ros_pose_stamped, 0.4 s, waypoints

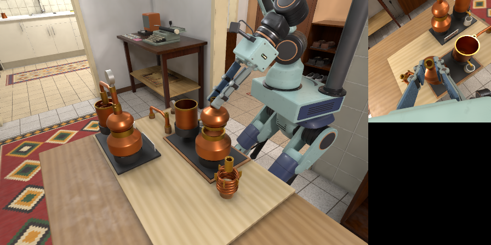R 411 169 1003, 65 -6 -76, -13 -99 -3, 25. Camera 666 660 1271, -26 -81 -53, -94 33 -5
pose: {position: {x: 0.4106, y: 0.1692, z: 1.0025}, orientation: {x: 0.936, y: -0.063, z: 0.347, w: 0.010}}
gripper: {position: 0.0249}

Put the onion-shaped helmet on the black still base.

pose: {position: {x: 0.4115, y: 0.1686, z: 0.9967}, orientation: {x: 0.936, y: -0.063, z: 0.346, w: 0.009}}
gripper: {position: 0.0001}
